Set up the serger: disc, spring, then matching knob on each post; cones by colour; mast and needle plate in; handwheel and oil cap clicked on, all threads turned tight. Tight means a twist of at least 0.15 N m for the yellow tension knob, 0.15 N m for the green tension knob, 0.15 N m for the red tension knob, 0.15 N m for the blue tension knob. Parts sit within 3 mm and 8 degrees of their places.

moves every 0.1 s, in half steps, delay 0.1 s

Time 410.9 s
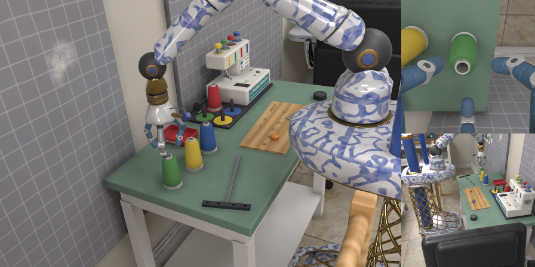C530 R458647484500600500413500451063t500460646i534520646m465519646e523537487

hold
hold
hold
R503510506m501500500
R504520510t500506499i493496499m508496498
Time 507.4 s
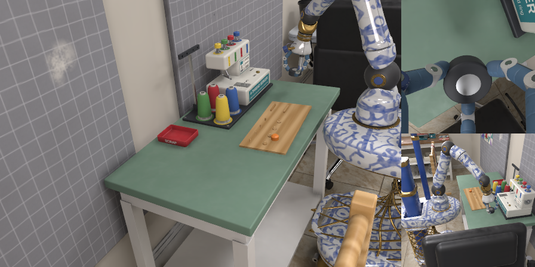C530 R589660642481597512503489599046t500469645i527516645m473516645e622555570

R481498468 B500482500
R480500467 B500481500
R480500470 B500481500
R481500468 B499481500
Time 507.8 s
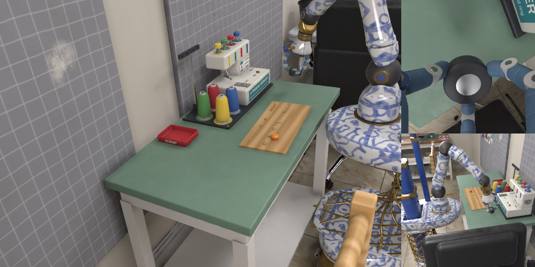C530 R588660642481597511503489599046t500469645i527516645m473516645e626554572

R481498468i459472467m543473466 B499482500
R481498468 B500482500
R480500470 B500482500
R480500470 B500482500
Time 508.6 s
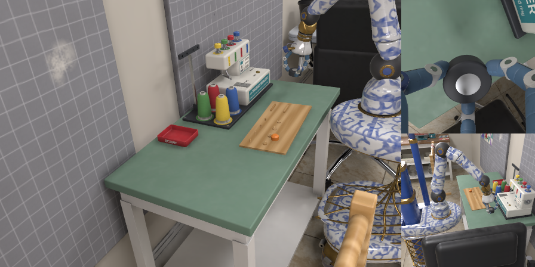C530 R589661642481598511503489599046t500469645i528515645m473516645e638553580

R481498471 B500482500
R481500471 B500483500
R483500470i458474468m542473467 B500483500
R483498470 B500483500
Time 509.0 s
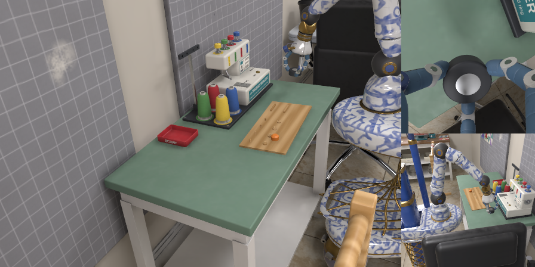C530 R589660643481598512503489599046t500469645i528515645m473516645e643552584

R482498473 B500483500
R482500473 B500483500
R483500470 B500484500
R484498471 B499484500
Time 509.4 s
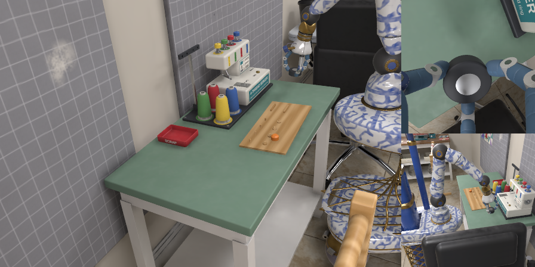C530 R589660643481598512503489599046t500469645i528515645m473515645e647552589

R482498473 B499484500
R484500474 B500484500
R484500474 B500485500
R484498474 B500485500
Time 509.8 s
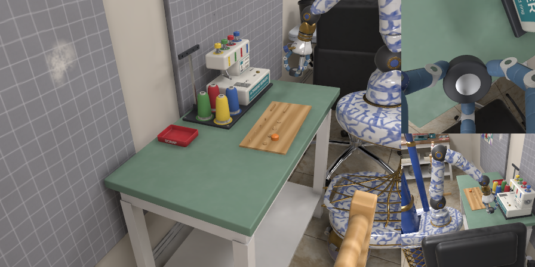C530 R589660642481598512503489599046t500469645i528515645m473515645e652552593

R485498475 B500485500
R484500477 B500485500
R484500477 B500486499
R485498475 B500487500
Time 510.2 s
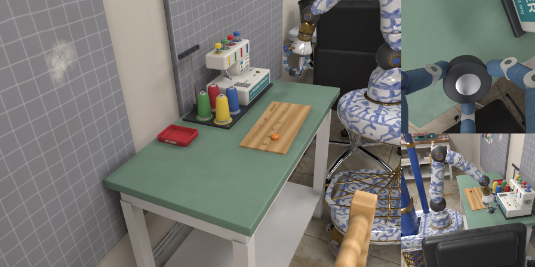C530 R589660643481598512503489599046t500469645i528515645m473515645e655552598

R487498477 B500487500
R487500477 B500487500
R488500478499498501500 B500487500
R487500480 B500488500
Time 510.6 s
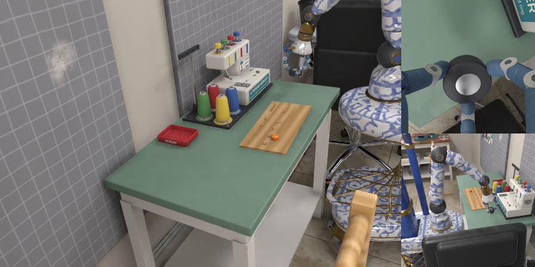C530 R589660642481598512503489599046t500469645i528515645m473515645e657552602

R488498481 B500488500
R488498481t500537479m541472466 B500488500
R489498480 B500489500
R489500480 B500489500
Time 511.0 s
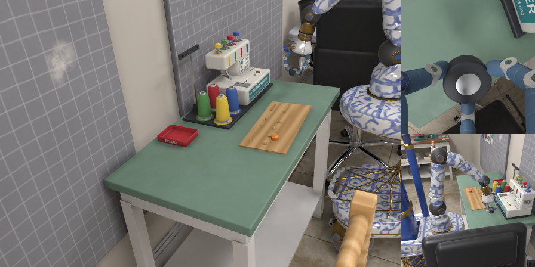C530 R589660643481597511503489599046t500469645i527515645m473515645e659552606

R489500483 B500490500
R491500484 B500490500
R491500484 B500491499
R491500484 B500491500
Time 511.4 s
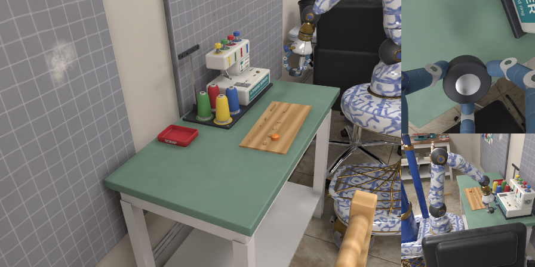C530 R589660643481597511503489599046t500469645i527515645m472515645e661552609

R491498487 B499491500
R492498486 B499492500
R493500487 B500493500
R492500488 B501493500
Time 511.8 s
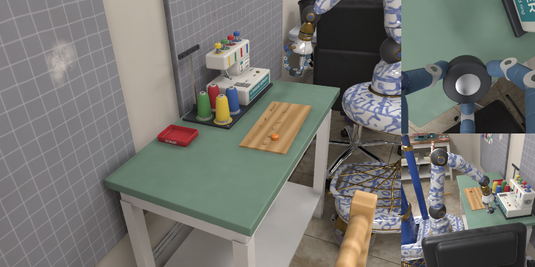C530 R589660643481597511503489599046t500469645i527515645m472515645e662552611

R492500488 B500493500
R495498489 B500493500
R493498490 B500494500
R493498493 B500495500
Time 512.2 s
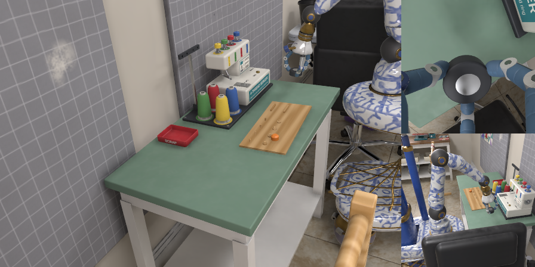C530 R589660643481597511503489599046t500469645i527515645m472515645e663552614

R495500491 B500496500
R497500491 B500496500
R497500494 B500496500
R497498494 B500496500
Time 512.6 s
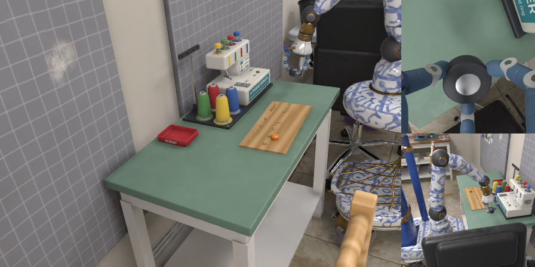C530 R589660643481597511503489599046t500469645i527515645m472515645e664552615

R497498494 B500497500
R497500497 B500498500
R499500499 B500498500
R499498499
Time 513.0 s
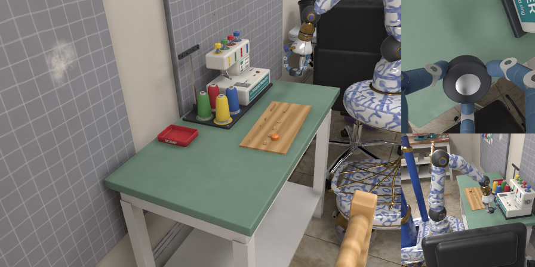C530 R589660643481597511503489599046t500469645i527515645m472515645e664552615

R499498499
hold
hold
hold
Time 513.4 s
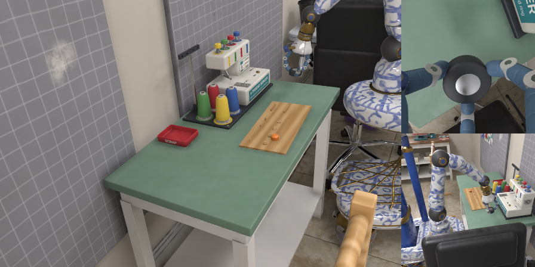C530 R589660643481597511503489599046t500469645i527515645m472515645e664552616

R500482500497500503500
R498464504491500505500
R494448520480500511500
R485444536468500516500
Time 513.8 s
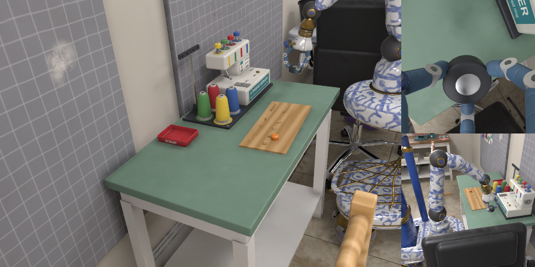C530 R589655643478597507503493600046t500469645i527515645m472515645e667552616

R473454556460500521500
R464472570455500525500
R457490574452502528500
R457502571452502531500
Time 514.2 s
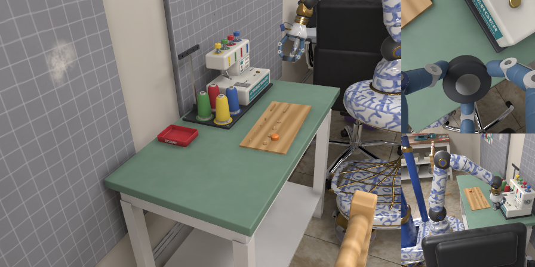C530 R582647654463591479502523597046t500469645i527515645m472515645e663553621

R457510565452500531500
R456514561452500531500
R454516559451500530500
R454518557451500530500
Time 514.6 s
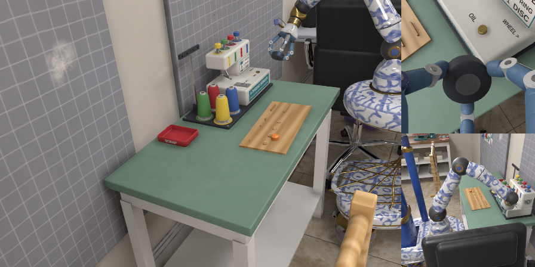C530 R572648666446568451493554584046t500469645i527515645m472515645e647561637

R450518555451502530500
R445518552451502530500
R439518552450500528500i459473469m542473466
R435518553450500528500
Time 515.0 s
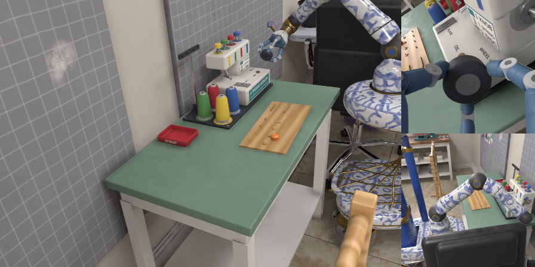C530 R561650678435536433480577561046t500469645i527515645m472515645e636579658

R430516552455502525500e471634574
R431512546463502521500
R442508532475502515500
R461504523487502507500
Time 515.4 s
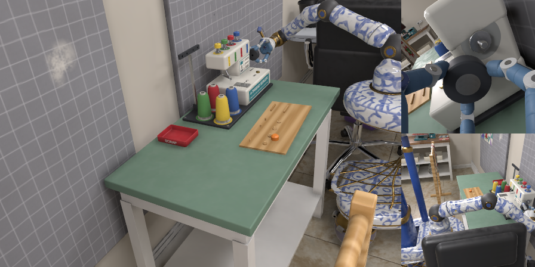C530 R547651688432504427466586537046t500469645i527515645m472515645e630607674

R480502508494502503500
R492502500
R497500497
hold
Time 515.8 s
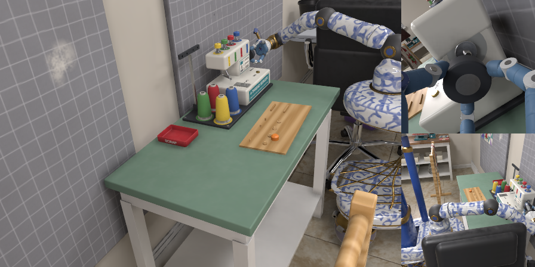C530 R543652691431500427464587534046t500469645i527515645m472515645e629616677

hold
hold
R499498501
R496494501
R494492503
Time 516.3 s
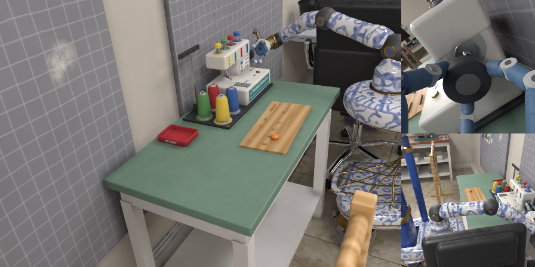C530 R543651691431500428464587534046t500469645i527515645m472515645e629615677

R494492503
R493492504500498500500
R493490504
R493492501
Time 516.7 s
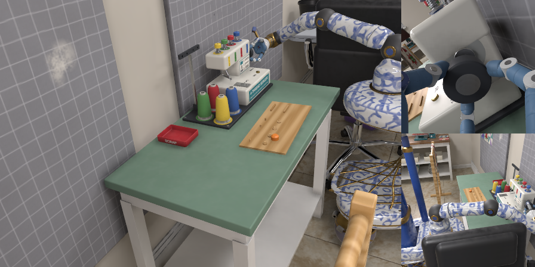C530 R542650691432500427464587534046t500469645i527515645m472515645e629617677

R493492501
R493492501499500501500
R494490503499498501500
R493492501
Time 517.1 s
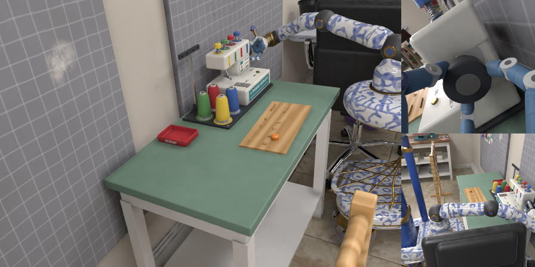C530 R540648692432499427463587533046t500469645i527515645m472515645e628618677

R493494498
R492496494
R495496491
R495500491500498500500
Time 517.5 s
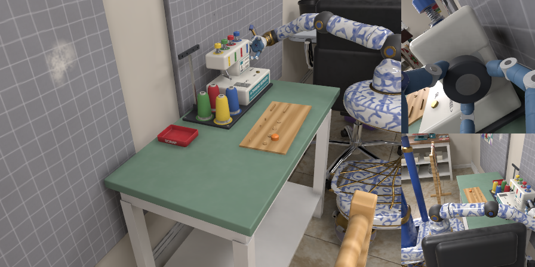C530 R539647691433499426463587533046t500469645i527515645m472515645e628620677

R495500491i460472469m542474466
R493500490
R496498490
R496498490
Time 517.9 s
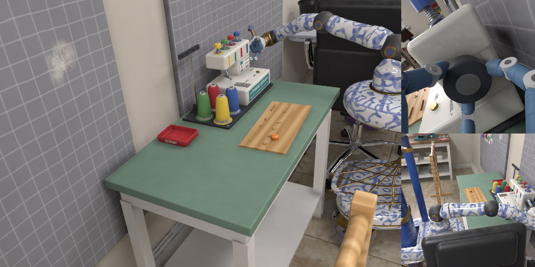C530 R537647689433499426463587533046t500469645i528515645m473515645e627619676

R495498491
R496498493
R499498496
hold
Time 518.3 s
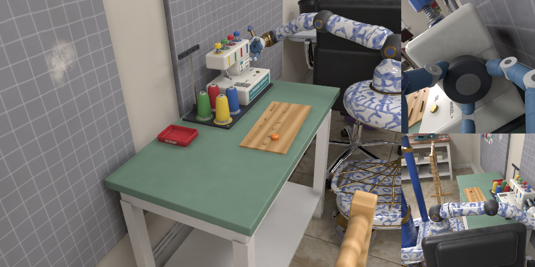C530 R537647688433499426463587533046t500469645i528515645m473516645e627618676

hold
R497498494
R495498491
R495498489i459474469m541472467
R493498487
R492498486
R491498484
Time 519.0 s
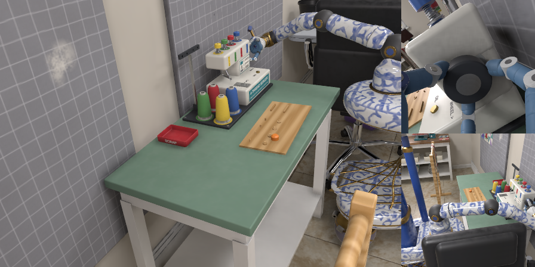C530 R537647688433499426463587533046t500469645i528515645m473516645e627618676

R491498484
hold
Rt500536480i456476467m543475468
hold
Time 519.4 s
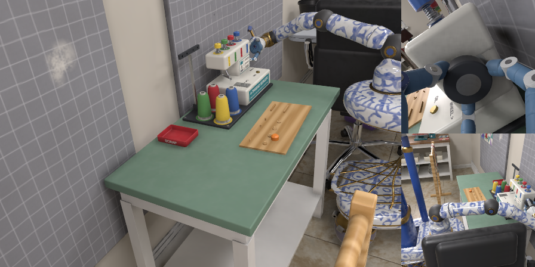C530 R537647687433499426463587533046t500470645i528516645m474517645e626617675

hold
R493500487
R495500491
R497500494
R499500499
R500500500
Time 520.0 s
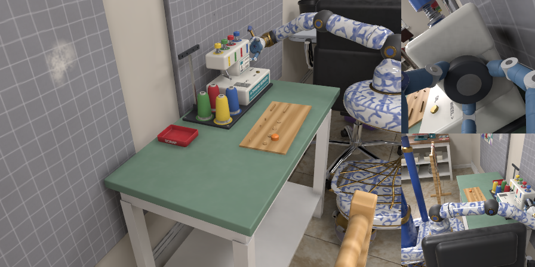C530 R537647687433499425463587533046t500470645i528516645m474517645e626618675

R501500501
R501500501i457474466m542474467
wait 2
Rt500519493i474485488m525485488
Rt500501500i499500500m501500500
Rt500499500i500501500m500501500
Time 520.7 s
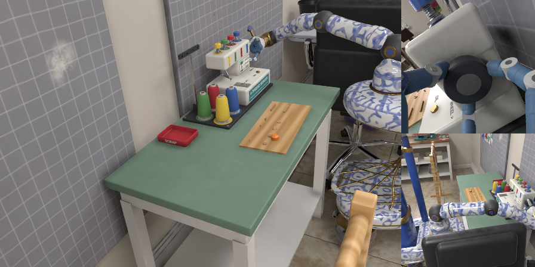C530 R537647688434499425463587533047t500469645i528516645m473516645e627619676

Rt500499500i501501500m499501500
Rt500499500
R501498501t500499500i501501500m499501500
Rt500491500i507504500m492504500
R503500503t500490500i509505500m490505500
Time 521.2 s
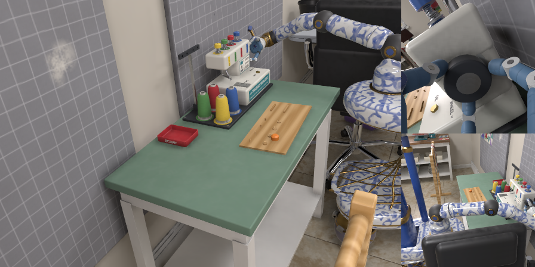C530 R537647688433499426463587533053t500466646i530518646m471518646e627618676

R512500513t500493501i506504501m492503501
R523498525t500497501m497501501
R536486529
R543472523
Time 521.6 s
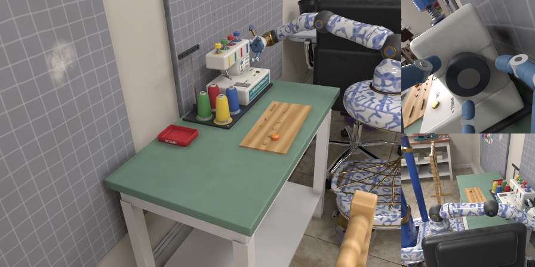C530 R539647691433499426463587533072t500457646i538522647m462522646e628619677

R542448499
R538428470e515398472
R532416443e514382454
R525416427
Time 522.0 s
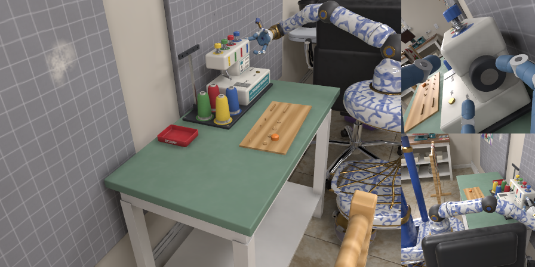C530 R548637691433499426463587533072t500456647i538523647m462522647e632605676

R518422417
R513426408
R509434401500496497500
R508440397502494496500
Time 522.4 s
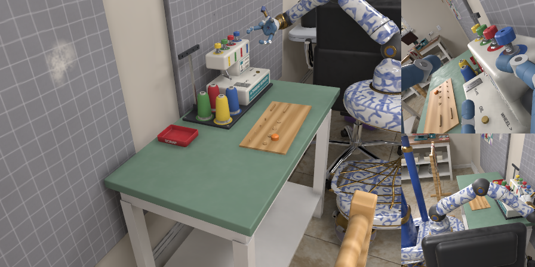C530 R552621674433499426463587533072t500456647i538523647m462522647e637583663

R505448397505488490500
R503454393506482483500
R501462390509476478500
R499470391512474475500
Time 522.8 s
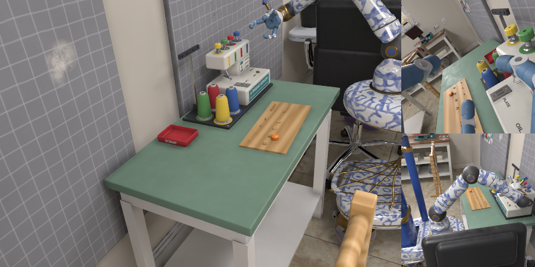C530 R553610652438505422467589532072t500456647i538523647m462522647e642569650

R498478395515474475500
R496484399515474475500
R496492402518474475500
R495496406519476477500
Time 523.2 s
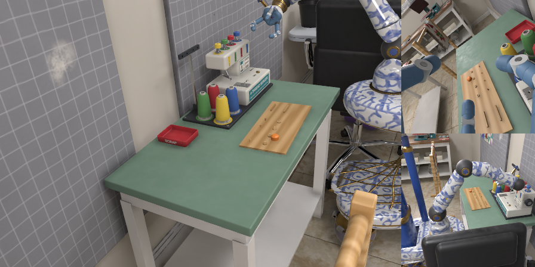C530 R553606630456523413477590536072t500456647i538523647m462522647e643564639

R496502411521476478500
R496506414521476478500
R494510415523478478500
R496514416526478481500
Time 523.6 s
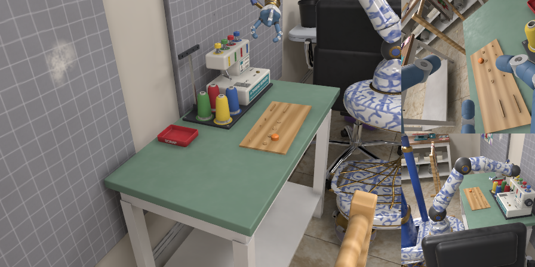C530 R553607611477542412485588546072t500456647i538523647m462522647e639564633

R496518419526478484500e466514458
R494520421527478485500
R494524421529478487500
R495528422531480490500
